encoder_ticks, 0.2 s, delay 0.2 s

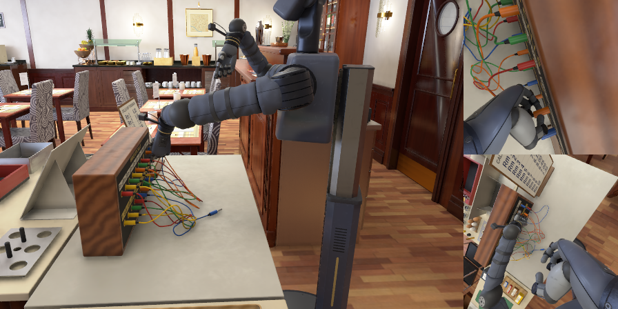R joints 79 56 -38 124 -70 96 -31, 396 -131 520, -1 91 -41, 32 -38 -87, 11, tips 17 29 106, 17 66 108, 6 43 74, -10 41 66, -21 39 59. L joints 75 3 -93 62 59 -63 -165, 672 -70 178, 65 -54 -53, 20 -55 81, 1, tips 17 -36 105, 18 -58 107, 6 -45 63, -10 -43 56, -22 -42 51. Torso joints 789. Camera -26 1197 635, 25 -92 -31, -96 -26 1
2950,2685,1612,3458,1255,3144,1700,11,17,29,106,17,66,108,6,43,74,-10,41,66,-21,39,59,2899,2086,988,2755,2721,1329,170,1,17,-36,105,18,-58,107,6,-45,63,-10,-43,56,-22,-42,51,789

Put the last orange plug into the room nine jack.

2950,2685,1612,3459,1255,3144,1701,11,17,29,106,17,66,108,6,44,74,-10,41,66,-21,39,59,2900,2092,986,2775,2715,1323,182,0,18,-44,100,20,-46,102,6,-45,62,-10,-43,56,-22,-42,51,789
